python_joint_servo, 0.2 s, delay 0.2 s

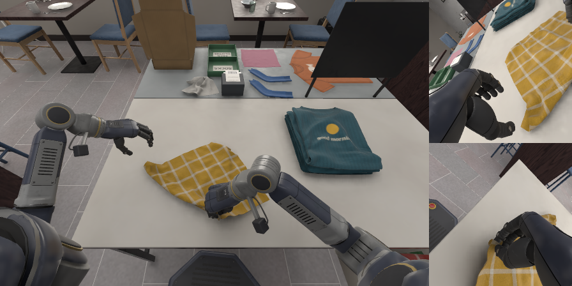R joints 43 33 -89 114 56 -84 -37, 282 4 847, 1 -8 -100, -18 98 -8, 0, tips 15 48 121, 22 59 126, 4 53 123, -12 53 122, -28 54 109. L joints 74 47 -59 94 81 -90 -52, 452 298 931, 7 -11 -99, -54 83 -13, 57, tips 15 -11 125, 21 -83 125, 4 -83 125, -12 -83 122, -28 -86 109. Torso joints 575. Base. Head 5 52. Camera 107 8 1429, 61 5 -79, 9 -100 0
right.servo_j([0.744, 0.579, -1.562, 1.991, 0.971, -1.471, -0.644])
right.gripper.move(0.000)
right.move_thumb(0.015, 0.048, 0.121)
right.move_index(0.022, 0.059, 0.126)
right.move_middle(0.004, 0.053, 0.123)
right.move_ring(-0.012, 0.053, 0.122)
right.move_little(-0.028, 0.054, 0.109)
left.servo_j([1.293, 0.815, -1.023, 1.639, 1.413, -1.567, -0.911])
left.gripper.move(0.057)
left.move_thumb(0.015, -0.011, 0.125)
left.move_index(0.021, -0.083, 0.125)
left.move_middle(0.004, -0.083, 0.125)
left.move_ring(-0.012, -0.083, 0.122)
left.move_little(-0.028, -0.086, 0.109)
torso.move(0.575)
base.move(0.000, 0.000, 0.000)
head.move(0.087, 0.907)

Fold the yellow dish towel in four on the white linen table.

right.servo_j([0.744, 0.579, -1.561, 1.991, 0.972, -1.472, -0.643])
right.move_thumb(0.017, 0.059, 0.116)
right.move_index(0.020, 0.047, 0.121)
right.move_middle(0.004, 0.052, 0.123)
left.servo_j([1.164, 0.819, -1.090, 1.675, 1.301, -1.468, -0.750])
left.move_thumb(0.015, -0.012, 0.124)
left.move_middle(0.004, -0.082, 0.125)
left.move_ring(-0.012, -0.084, 0.122)
left.move_little(-0.027, -0.086, 0.109)
